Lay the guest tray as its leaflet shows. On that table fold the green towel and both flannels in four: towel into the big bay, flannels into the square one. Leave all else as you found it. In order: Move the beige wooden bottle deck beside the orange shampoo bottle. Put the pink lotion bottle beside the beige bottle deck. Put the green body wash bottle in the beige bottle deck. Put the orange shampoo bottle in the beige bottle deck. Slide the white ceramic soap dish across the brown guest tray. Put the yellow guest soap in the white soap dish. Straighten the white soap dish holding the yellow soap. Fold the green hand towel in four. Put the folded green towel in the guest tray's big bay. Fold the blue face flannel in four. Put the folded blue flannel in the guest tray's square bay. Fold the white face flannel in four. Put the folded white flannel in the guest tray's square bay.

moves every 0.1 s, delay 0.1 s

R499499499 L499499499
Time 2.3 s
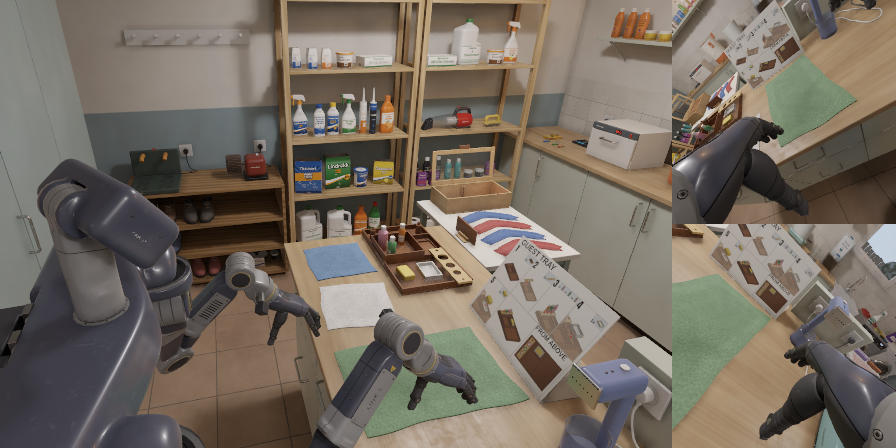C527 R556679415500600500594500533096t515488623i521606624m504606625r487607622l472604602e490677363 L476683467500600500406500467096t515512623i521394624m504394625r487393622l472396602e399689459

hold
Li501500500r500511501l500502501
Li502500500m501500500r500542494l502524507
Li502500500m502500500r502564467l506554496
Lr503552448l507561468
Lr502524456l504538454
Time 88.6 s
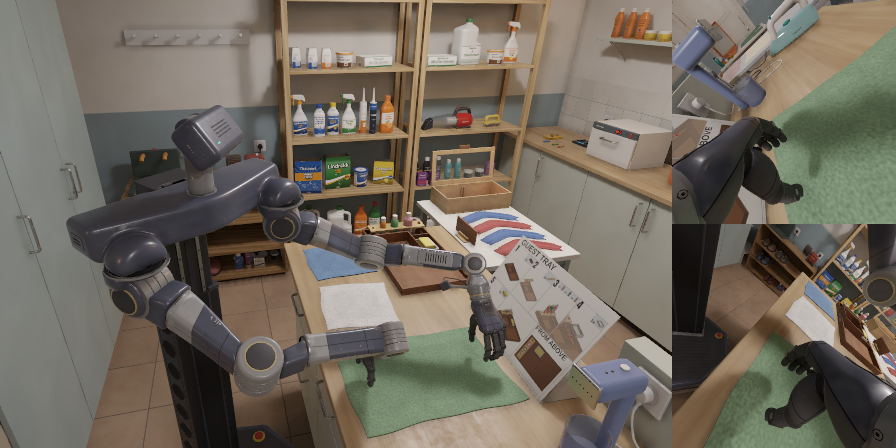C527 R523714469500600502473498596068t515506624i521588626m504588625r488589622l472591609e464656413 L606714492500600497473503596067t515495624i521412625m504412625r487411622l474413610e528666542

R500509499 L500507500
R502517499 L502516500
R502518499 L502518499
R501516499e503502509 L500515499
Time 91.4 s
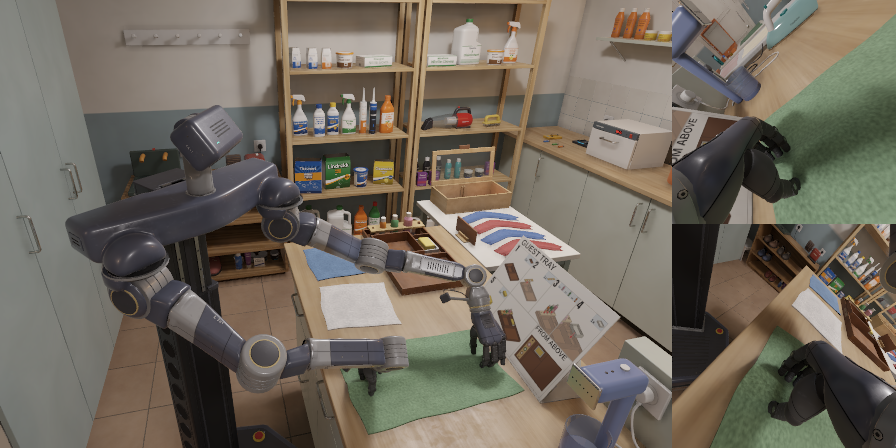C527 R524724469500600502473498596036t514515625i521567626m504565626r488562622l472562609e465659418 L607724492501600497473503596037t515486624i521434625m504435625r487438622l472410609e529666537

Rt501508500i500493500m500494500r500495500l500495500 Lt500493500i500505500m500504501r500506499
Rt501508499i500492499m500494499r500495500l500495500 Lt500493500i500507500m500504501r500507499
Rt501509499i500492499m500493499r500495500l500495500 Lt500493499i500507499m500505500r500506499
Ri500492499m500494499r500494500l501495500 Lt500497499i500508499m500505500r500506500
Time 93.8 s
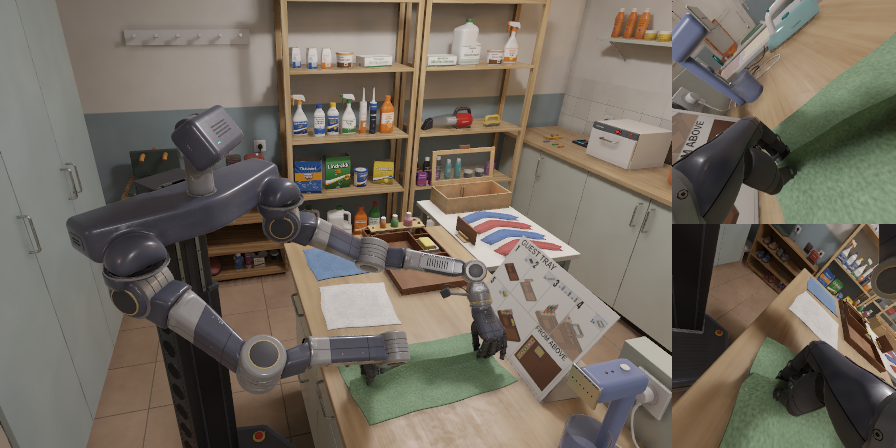C527 R524720469500600502473498596000t514534624i521549625m504548626r488547622l472549609e464658416 L607720492500600497472503596002t517469624i520451625m504453625r487453622l473415610e528666539

Lt504459480i498521489
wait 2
Li498522489
hold
Lt504458479
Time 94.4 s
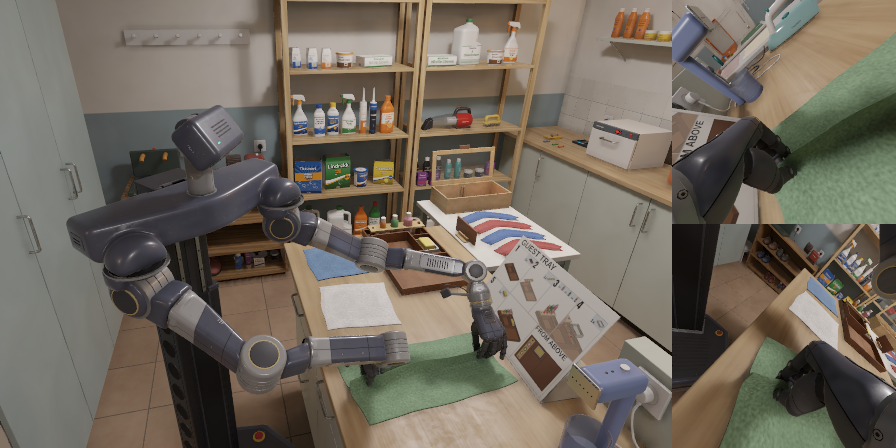C527 R524720469500600502473498596000t514534624i521549625m504548626r488547622l472549609e464658416 L607720492500600497472503596002t517469624i521451625m503453625r487453622l473415610e528666539

Li498522488
hold
R497489500499500500500 L498488500500500498500
R496471500497500499500 L499470500498500496500t504458478e500496513
R496458500495500498500 L499458501497500495500
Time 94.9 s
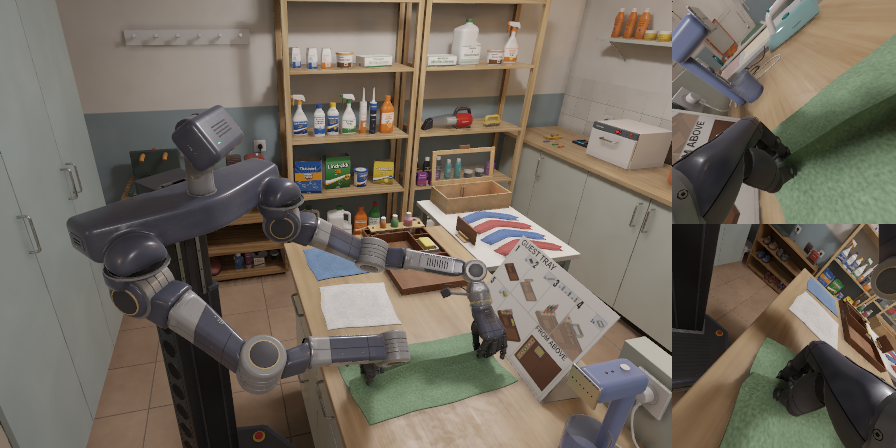C527 R524719469499600502473498596000t514534624i521549625m504548626r488547622l472549609e464657416 L607719492501600497473503596001t517469625i521452625m503453625r487453622l473415610e528666540

R496454500495500499500e505474492 L499454502497500495500
R496455501495500499500e506472495 L499454502497501494500
R495456502494500499500e504474497 L500455503497501494500
R494473508494500499500 L498471510496500495500
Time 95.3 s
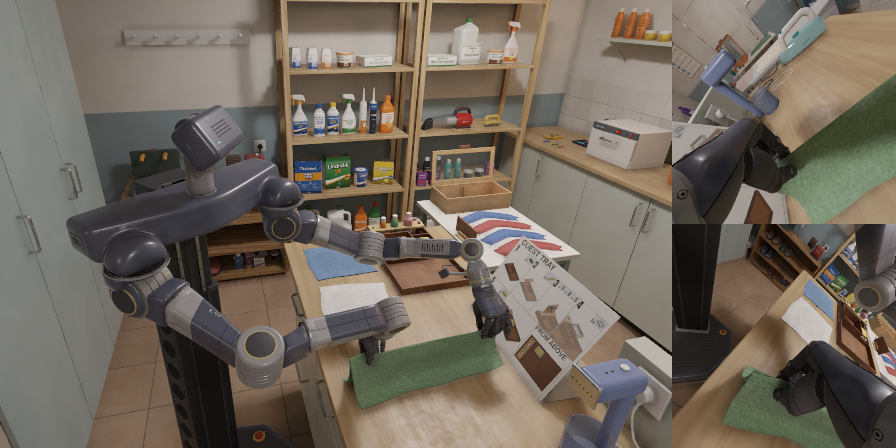C527 R523700469502600494473506596000t514534624i521549625m504548626r488547622l472549609e466647411 L608700493509599493474510596001t517469624i521452625m503453625r487453622l473415610e527664547

R491502519494500498500 L494500521494500496500
R489522527493500498500 L492521528493500497500
R489529529493500499500 L493528530492501497500
R490530529494500499500 L493529530493501497500
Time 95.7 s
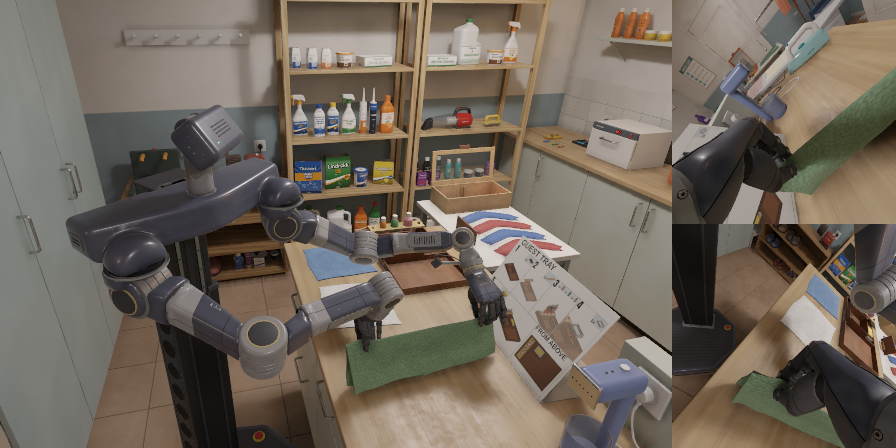C527 R521697476505599484473516595000t514534624i521549625m503549626r488547622l472549609e468644414 L606697500515598484475519595001t517469624i521452625m503453625r487453622l473415610e522669553

R489530528495500498500e506507520 L492530529493500498500
R488530528495500498500 L491529529493500498500
R489530528494500498500 L491529529493501497500
R489530528494500499500 L492529529493501497500
